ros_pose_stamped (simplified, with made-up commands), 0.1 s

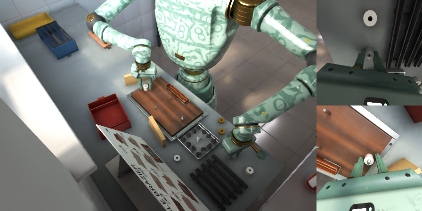R 347 -64 39, 9 5 -99, 54 -84 0, 35. L 406 439 17, 0 0 -100, 89 -46 -1, 24. Base. Camera 865 490 828, -46 -42 -78, -63 78 -5
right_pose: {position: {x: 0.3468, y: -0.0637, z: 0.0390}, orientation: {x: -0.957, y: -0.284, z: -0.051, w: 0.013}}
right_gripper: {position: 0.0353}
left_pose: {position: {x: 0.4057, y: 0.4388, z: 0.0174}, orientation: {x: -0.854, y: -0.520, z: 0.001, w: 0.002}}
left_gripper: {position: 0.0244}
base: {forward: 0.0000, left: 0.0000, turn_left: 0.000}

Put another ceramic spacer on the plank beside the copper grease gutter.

right_pose: {position: {x: 0.3462, y: -0.0634, z: 0.0416}, orientation: {x: -0.957, y: -0.284, z: -0.051, w: 0.013}}
left_pose: {position: {x: 0.4061, y: 0.4389, z: 0.0189}, orientation: {x: -0.854, y: -0.520, z: 0.001, w: 0.002}}
left_gripper: {position: 0.0000}
base: {forward: -0.0001, left: 0.0000, turn_left: 0.000}
